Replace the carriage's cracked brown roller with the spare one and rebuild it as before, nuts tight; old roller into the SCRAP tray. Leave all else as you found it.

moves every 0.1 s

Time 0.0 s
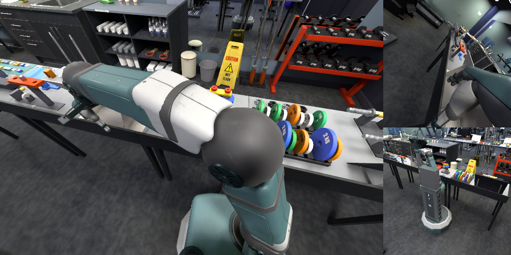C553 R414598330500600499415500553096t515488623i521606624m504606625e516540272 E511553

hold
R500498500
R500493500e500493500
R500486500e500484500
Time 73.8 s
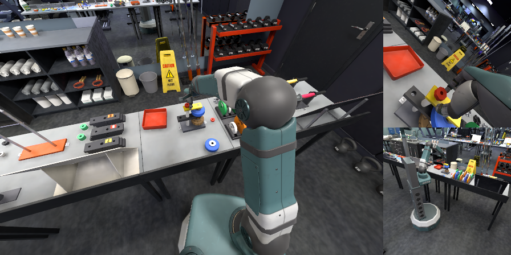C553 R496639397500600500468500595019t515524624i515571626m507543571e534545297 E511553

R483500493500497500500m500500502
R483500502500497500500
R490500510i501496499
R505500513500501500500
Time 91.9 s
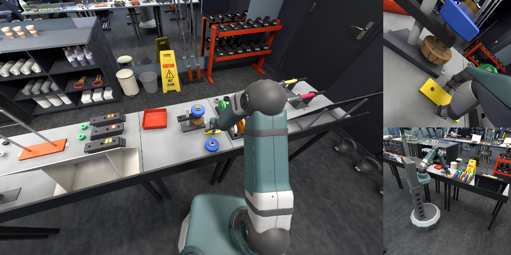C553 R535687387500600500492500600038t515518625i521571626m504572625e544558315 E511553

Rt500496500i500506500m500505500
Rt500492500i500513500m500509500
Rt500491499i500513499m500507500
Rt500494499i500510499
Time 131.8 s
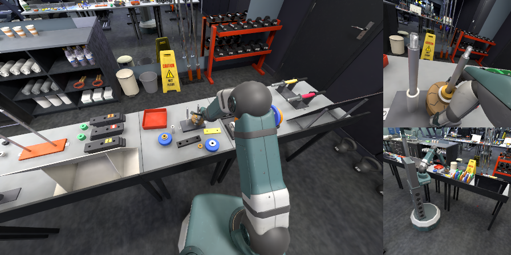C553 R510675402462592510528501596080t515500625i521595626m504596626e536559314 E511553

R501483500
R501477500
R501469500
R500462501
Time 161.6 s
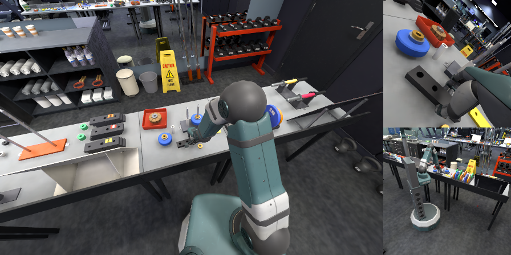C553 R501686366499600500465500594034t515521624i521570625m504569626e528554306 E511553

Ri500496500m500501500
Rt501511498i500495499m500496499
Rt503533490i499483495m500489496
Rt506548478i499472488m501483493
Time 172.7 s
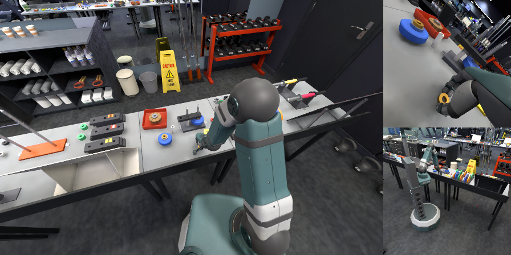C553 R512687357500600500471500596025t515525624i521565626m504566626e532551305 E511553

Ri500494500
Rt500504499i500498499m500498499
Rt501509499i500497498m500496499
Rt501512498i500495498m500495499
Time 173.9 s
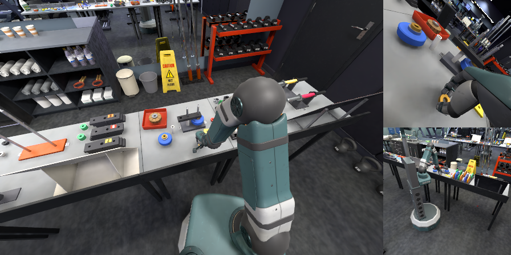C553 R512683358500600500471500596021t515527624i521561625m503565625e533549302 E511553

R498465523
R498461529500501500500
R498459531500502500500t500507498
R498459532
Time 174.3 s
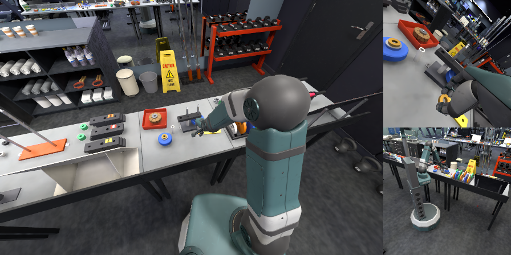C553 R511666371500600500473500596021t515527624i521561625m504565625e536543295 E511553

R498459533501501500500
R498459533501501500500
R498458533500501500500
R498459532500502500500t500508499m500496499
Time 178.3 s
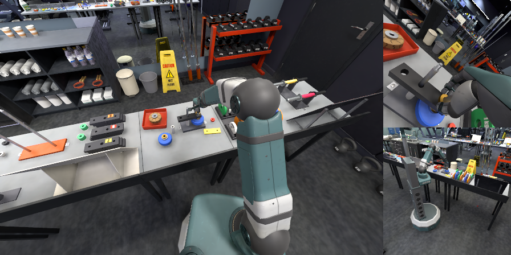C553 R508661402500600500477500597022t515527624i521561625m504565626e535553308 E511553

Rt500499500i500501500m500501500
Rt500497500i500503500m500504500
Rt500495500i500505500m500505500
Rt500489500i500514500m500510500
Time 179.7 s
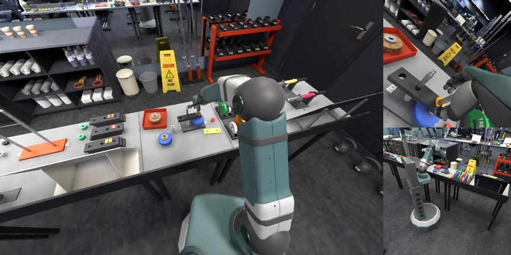C553 R508653402500600500477500597044t515517624i521576625m504577626e536550305 E511553

R495458497500499500500
R487465494500497500500t500504500i500496500m500495499
R474477488500495500500i500498500m500498499
R464488484500493500500i500497500m500496500
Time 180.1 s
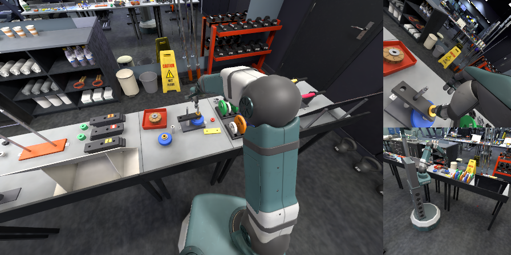C553 R502639399500600501473499596039t515520624i521574625m504574625e535545297 E511553

R464495483499492500500t500503500m500499500
R469498485499494500500t500499500i500501500m500501500
R477501489500496500500t500504500i500498500m500499500
R483506492500497500500t500499500i500501500m499500500
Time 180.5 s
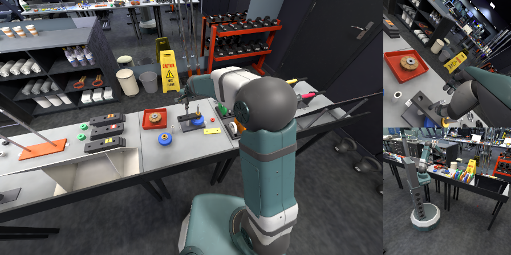C553 R490637393500600500464500593036t515522624i521573625m504573625e532544295 E511553

R482517492500496500500t500504500i500498500m500499500
R477526490500495500500t500499500i500499500
R472534487500495500500i500499500
R470538485500494500500
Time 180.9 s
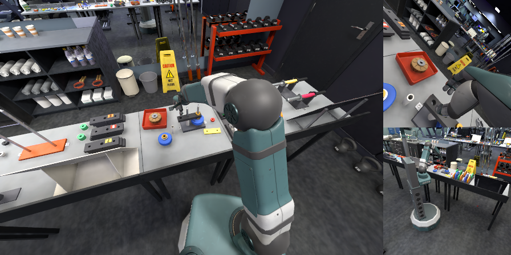C553 R481647389500600500458500591034t515523624i521571625m504572625e527547297 E511553

R471539485500494500500
R474536487500495500500
R481530491500497501500
R490521495
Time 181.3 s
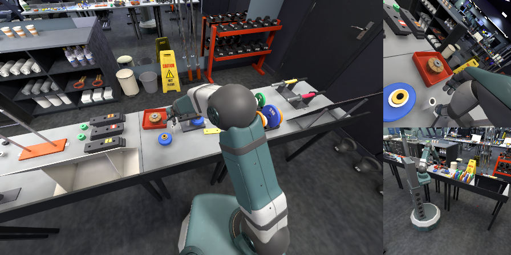C553 R470663384500600500451500587035t515522624i521571625m504572625e521553302 E511553

R496511498500499500500
R499504499
hold
hold
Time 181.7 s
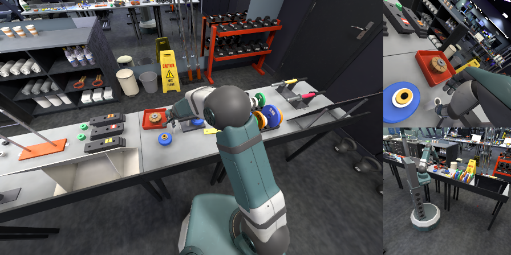C553 R469666384500600500450500587035t515522624i521571625m504572625e519554303 E511553

R500506500
R500513499
R501519499
R501522500
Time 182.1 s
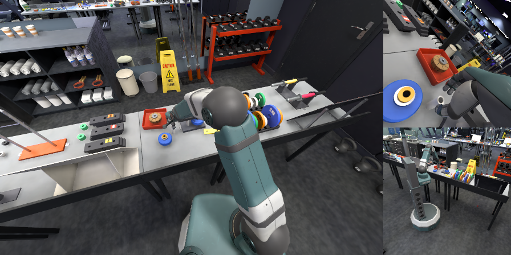C553 R470671383500600500451500587035t515522624i521571625m504572625e518556305 E511553

R501522500
R500520500
R500514500
R500509500
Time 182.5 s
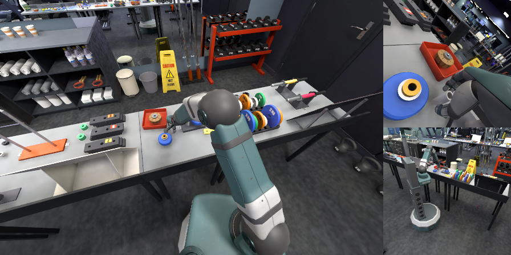C553 R470679383500600500451500587035t515522624i521571625m504572625e516561309 E511553

R500505500
hold
hold
Rt500505500i500496500m500495500
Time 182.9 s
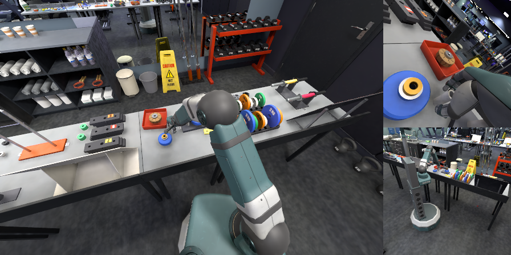C553 R469680383500600500451500587035t515522624i521571625m504572625e516562309 E511553

hold
Rt500505500i500496500m500495500
Rt500504500i500496500m500495500
Rt500504500i500496500m500495500
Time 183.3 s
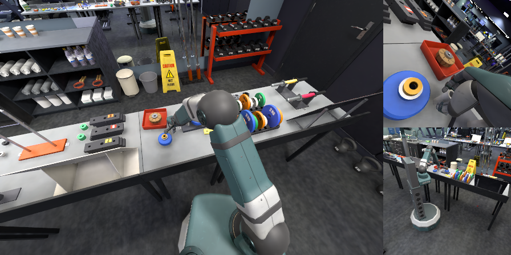C553 R470680383500600500451500587022t515528624i521566625m504565625e516562309 E511553

Rt500504500i500496500m500495500
Rt500504500i500496500m500495500
Rt500504500i500496500m500495500
Rt500499500i500496500m500501500
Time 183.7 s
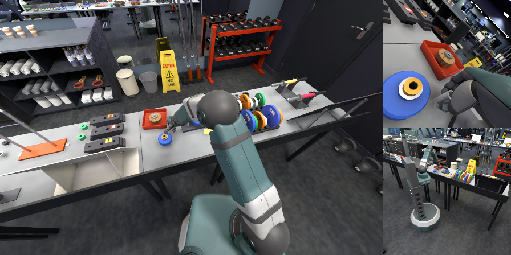C553 R469680383500600500451500587016t515531625i521561625m504561626e516562309 E511553

Ri500495500m500501499
Rt500506499i500499500m500497499
Rt501512497i499497498m500495499
Rt501511497
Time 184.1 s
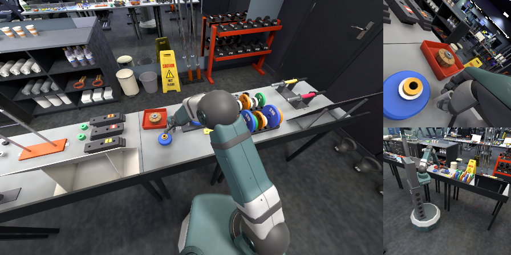C553 R469680383500600500451500587014t516532625i521560625m504561626e516562309 E511553

Ri500496498
Rt500509497i500495498m500495498
hold
hold
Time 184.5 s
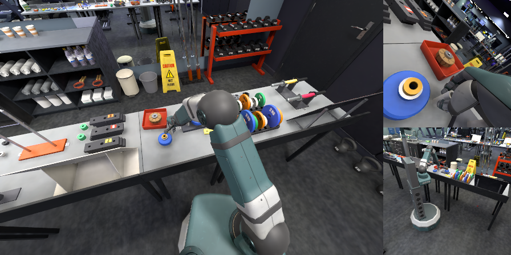C553 R470680383500600500451500587013t516532624i521560625m504561626e516562309 E511553

R501492500i500496499
R501482500
R503470501500501500500
R505461503
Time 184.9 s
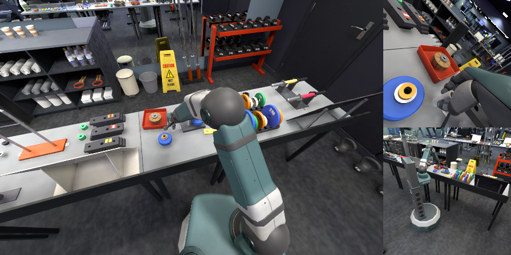C553 R470671384500600500451500587013t516532624i521560625m504561626e518558306 E511553

R507455504500501500500
R508451504500502500500
R508450504
R507451504500502500500
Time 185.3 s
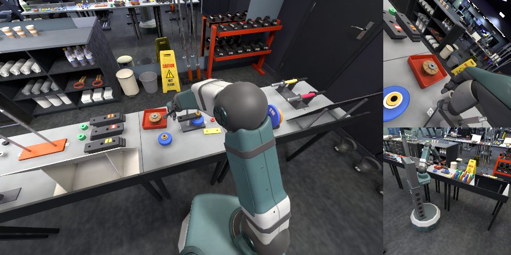C553 R473650385500600500453500588013t516532624i521560625m504561626e524549298 E511553

R507451505
R510452506500502500500
R519459511500504500500
R527468516500506500500
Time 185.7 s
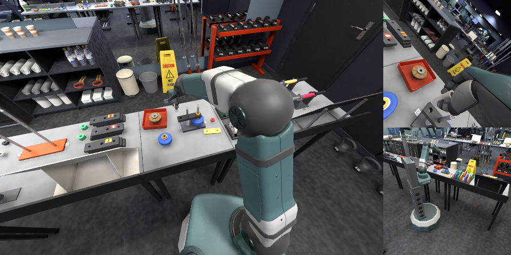C553 R479632389500600500457500591013t516532624i521560625m504561626e529543292 E511553

R533482520500507500500
R535494520500507500500
R529504516500506500500t499509498m500494498
R519508511
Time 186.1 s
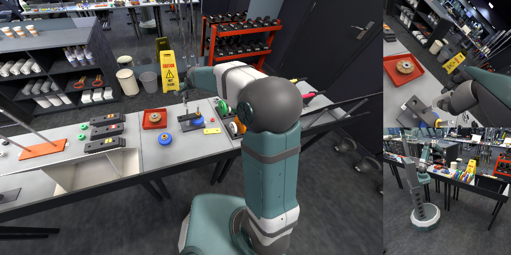C553 R491630396500600500466500594013t516532624i521560625m504561626e533543293 E511553

R509506505500501499500
hold
R501501500
hold
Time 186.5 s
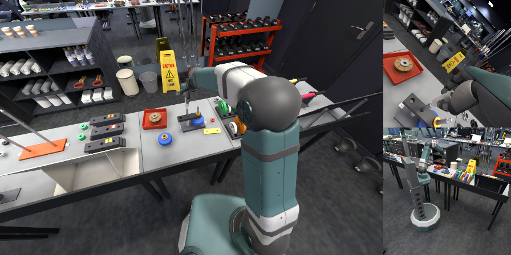C553 R493631397500600500466500594013t515532624i521560625m503561626e533543295 E511553

Rt499510497i499495499m501494497
hold
R501501500m501493497
R501503500t499511497
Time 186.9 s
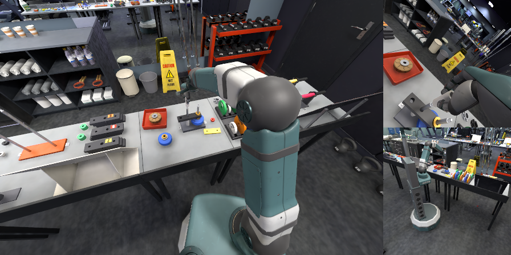C553 R493631397500600500466500594013t515532624i521559625m504561625e533544295 E511553

R501504500
R500505500
R500505500
R500505500
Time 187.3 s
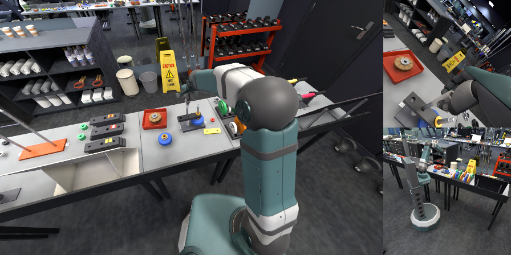C553 R493633397500600500466500594013t515532624i521559625m504561625e533544295 E511553

R500505500
R500505500
R500504500
R501504500
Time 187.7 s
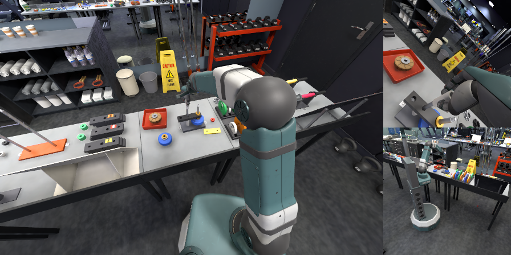C553 R493636397500600500466500594013t515532624i521559625m504561625e533545296 E511553

R501505500
R500505500
R500505500
R500506500
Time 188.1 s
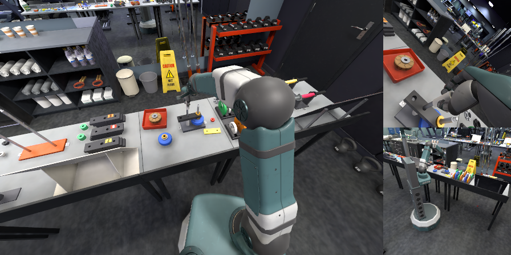C553 R493637397500600500466500594013t515532624i521559625m504561625e533545297 E511553

R500506500t500512496i500495498
Rt500511497i500496499
Rt500509498i500497499
hold
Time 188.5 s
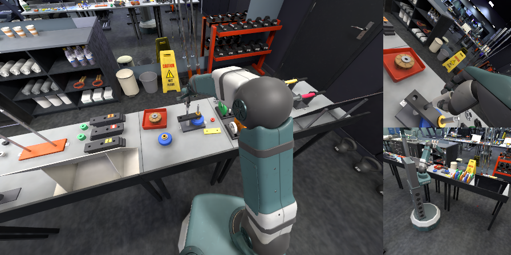C553 R493638397500600500466500594013t515532625i521559625m504561625e532545297 E511553

Rm500494497
R500504500
R500510500
R500518500
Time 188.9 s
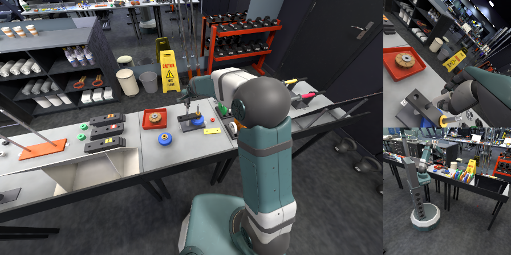C553 R493641397500600500466500594013t515532625i521559625m504561625e532546298 E511553

R500525500
R500526500
R500521500
R501515499t499511497i500496499m501494498
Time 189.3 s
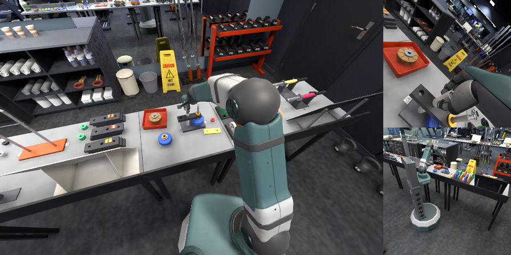C553 R493651397500600500466500594013t515532625i521559625m504560625e531549302 E511553

R501511500
R500508500t500505499i500498500m500497499
Rt500499500i499500500m499500500
Rt500498500i500502500m500502500
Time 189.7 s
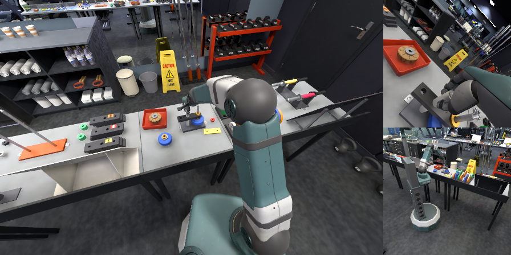C553 R493654397500600500466500594015t516531625i521560626m504562625e530550303 E511553

Rt500496500i500504500m500504500
Rt500490500i500511500m500510500
Ri500510500
Rt500495500
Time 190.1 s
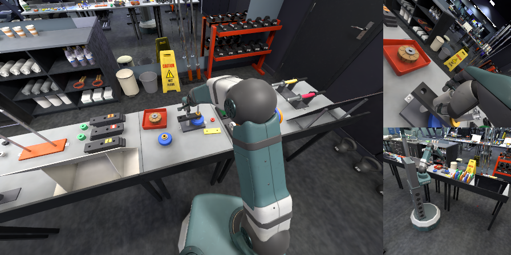C553 R493654397500600500466500594034t515522625i521570625m504571626e530550303 E511553

hold
hold
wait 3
R500491500t500490500i500510500m501510500
R500481500t500478500i500522500m501522500
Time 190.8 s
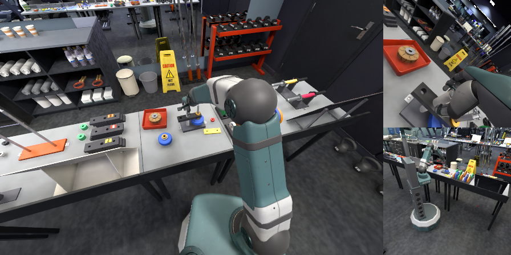C553 R493653397500600500466500594040t515519625i521574626m504574626e531550303 E511553

R500470499t500471499i500527500m500530500
R498465498
R493471493500499500500t500489498i500510499
R487483489500497500500i500504499
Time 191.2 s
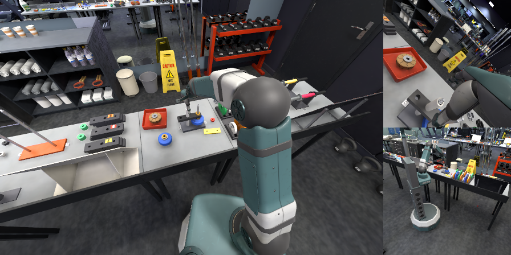C553 R492640396500600500466500594096t515491624i521602625m504604626e532545297 E511553

R484495487500496500500
R482506485500496500500
R477516480500495500500
R472523476500494500500
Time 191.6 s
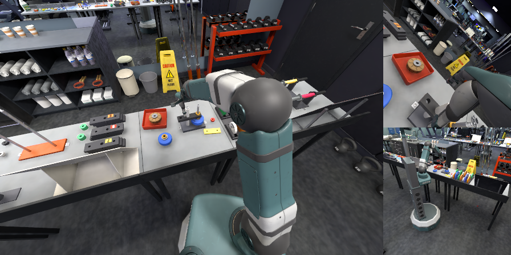C553 R484641389500600500460500591096t515490624i521601626m504604626e530544294 E511553

R468527473499493500500
R467528472499492500500
R466529472500492500500
R466529472500492500500
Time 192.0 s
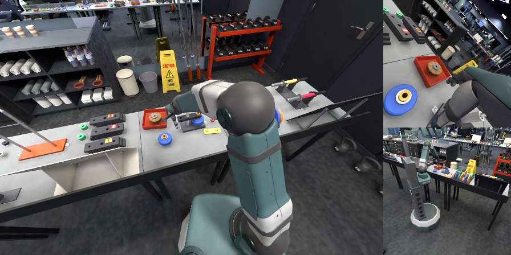C553 R471653378500600500449500586096t515490624i521601626m504604626e523546295 E511553

R468529473500492500500
R471528476500493500500
R480524483500495501500
R490519490
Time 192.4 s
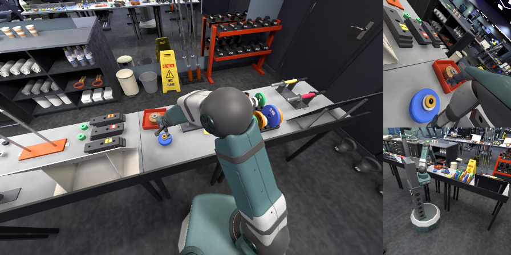C553 R460665369500600500441500581096t515490624i521601626m504604626e516551296 E511553

R496511496
hold
R499500500
hold
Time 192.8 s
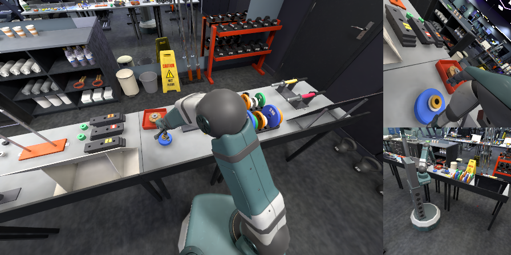C553 R458668368500600500441500581096t515490624i521601626m504604626e515552297 E511553

R500501500
R501507500
R501514499
R500520499
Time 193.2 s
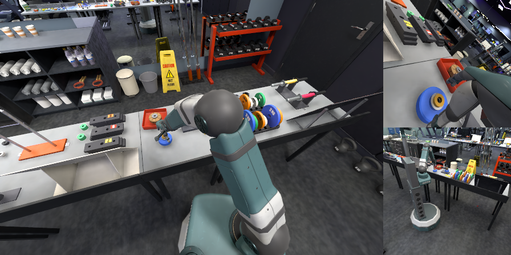C553 R458672367500600500441500581096t515490624i521601626m504604626e514553299 E511553

R500524500
R500524500
R501522500
R501516500
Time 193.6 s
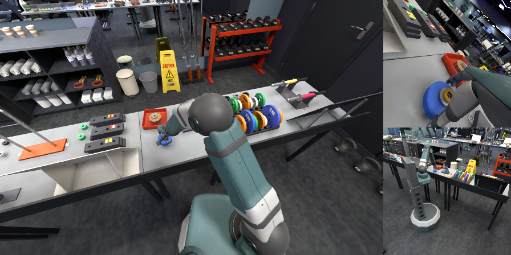C553 R458682367500600500441500581096t515490624i521601626m504604626e511559303 E511553

R500510500t500508501i500498500m500496500
Ri500498500
Ri500504499m500496500
R501500499t500499500m500496500
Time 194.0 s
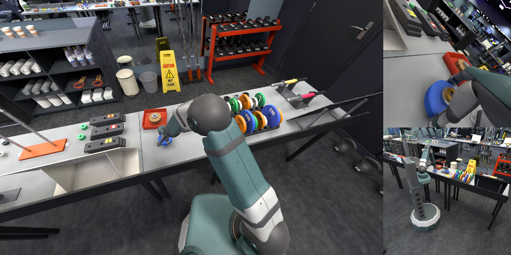C553 R458683367500600500441500581089t515496624i521601626m504600626e510560304 E511553

R501499500t500499500m500496499
Rm500496499
R500498500m500495500
R500497500m500494500
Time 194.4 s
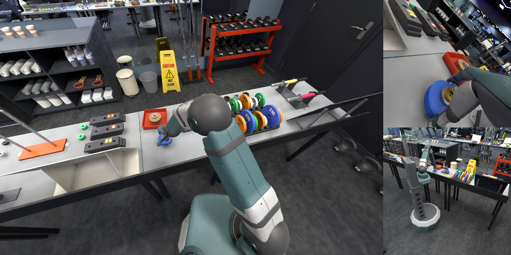C553 R458683367500600500441500581089t515495624i521604625m504595625e510560304 E511553

R500496500t500501500m500499500
R500494500t500511502i500494502m500498501
R500492500t500521502i499488503m500495500
R500489500t501526501i499485503m500491500
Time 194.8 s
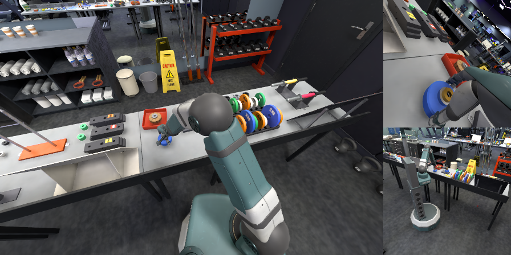C553 R458680367500600500441500581081t516501625i521597627m504596626e511559303 E511553

R500487500t500521500i499489502m501488499
R501490500i500489502m501487499
R501494500
R500497500
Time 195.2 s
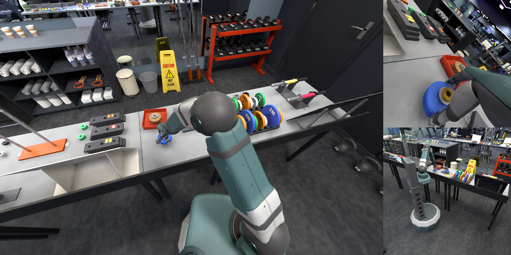C553 R459677367500600500441500581080t516500625i521596627m504595625e512557301 E511553

hold
R500498500
R501493501
R503486502
